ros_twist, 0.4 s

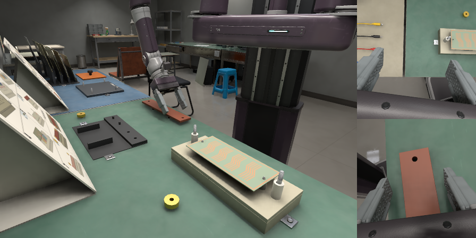R 151 -251 42, 16 65 -74, 97 -23 0, 78. L 300 377 352, 53 -23 -82, -40 -92 -1, 94. Base. Camera 749 232 324, -73 -56 -39, -62 79 2

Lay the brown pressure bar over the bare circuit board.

right_twist: {linear: {x: 0.002, y: 0.002, z: -0.047}, angular: {x: 0.00, y: 0.00, z: 0.00}}
right_gripper: {position: 0.078}
left_twist: {linear: {x: 0.000, y: 0.000, z: 0.000}, angular: {x: 0.00, y: 0.00, z: 0.00}}
left_gripper: {position: 0.094}
cmd_vel: {linear: {x: 0.000, y: 0.000}, angular: {z: 0.000}}
